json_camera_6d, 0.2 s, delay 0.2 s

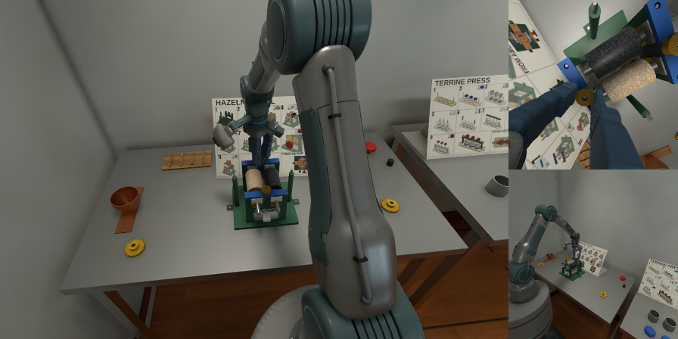R 11 -31 867, 3 75 66, -68 50 -54, 27. Base. Camera 713, -2 -74 -67
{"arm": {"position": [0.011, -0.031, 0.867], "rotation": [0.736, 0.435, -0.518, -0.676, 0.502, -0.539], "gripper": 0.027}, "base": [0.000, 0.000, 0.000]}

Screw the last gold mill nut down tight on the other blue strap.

{"arm": {"position": [0.007, -0.037, 0.875], "rotation": [-0.084, 0.666, -0.742, -0.996, -0.038, 0.078], "gripper": 0.000}, "base": [0.000, 0.000, 0.000]}
